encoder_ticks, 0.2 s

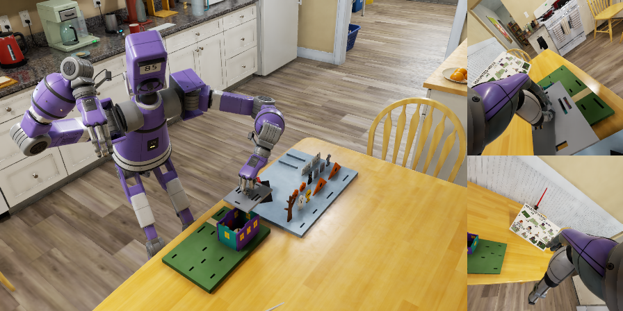R joints 152 60 -65 106 -89 115 -128, 418 -275 498, 0 0 -100, 99 -15 0, 96, tips 15 -12 123, 21 106 124, 4 106 125, -13 107 122. L joints 101 52 -66 94 104 -67 -37, 535 152 180, 1 -6 -100, -29 95 -7, 9, tips 15 -34 124, 24 -57 125, 7 -57 126, -10 -43 56. Torso joints 403. Base. Camera 1500 -505 1111, -71 44 -55, 56 83 -5
3776,2729,1305,3257,1033,3360,595,96,15,-12,123,21,106,124,4,106,125,-13,107,122,3193,2642,1295,3117,3229,1286,1625,9,15,-34,124,24,-57,125,7,-57,126,-10,-43,56,403,0,0,2048

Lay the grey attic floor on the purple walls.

3777,2729,1306,3256,1034,3360,595,96,15,-12,123,21,106,124,4,106,125,-13,107,122,3219,2553,1274,3063,3193,1299,1660,0,17,-53,117,22,-48,122,6,-47,121,-10,-43,56,403,0,0,2048
